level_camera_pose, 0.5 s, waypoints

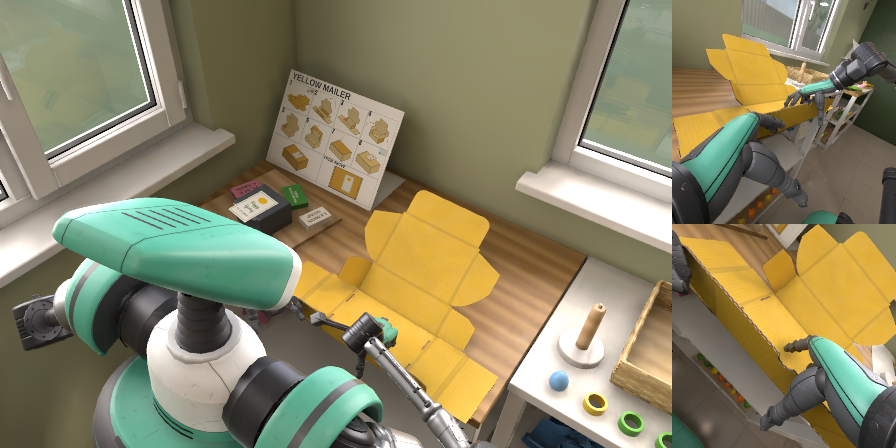R 65 1070 741, -2 100 -5, 39 5 92, 96, tips 15 -12 123, 24 107 124, 6 124 121, -10 40 67, -21 39 60. L -142 1040 791, 47 59 -66, -87 19 -45, 96, tips 15 12 123, 24 -106 124, 5 -107 125, -10 -40 66, -21 -39 60. Base. Camera 1886, -1 67 74, 100 1 0
R516768435498600495539505592096t500500500i500500500m500500500r500500500l500500500 L464760448547559434413519455096t500500500i500500500m500500500r500500500l500500500 B500500500

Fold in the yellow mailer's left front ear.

R516769435497600493539508592093i500498501m501478505l500500501 L472760462540556428409514461096m501501500
